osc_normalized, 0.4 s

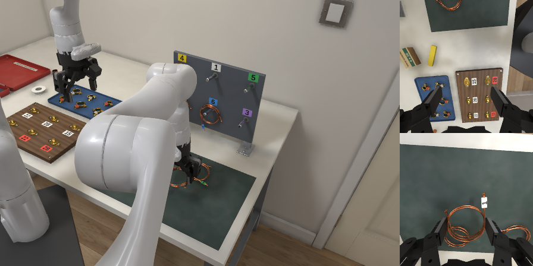R 458 237 59, 7 4 -100, -61 79 -1, 67. L 285 561 187, 0 0 -100, -87 -50 1, 85. Camera 205 -308 687, 39 68 -62, 88 -47 5

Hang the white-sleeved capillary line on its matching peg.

[0.190, 0.180, 0.389, 0.191, -0.398, -0.002, -0.55, 0.000, 0.000, 0.000, 0.000, 0.000, 0.000, -0.99]
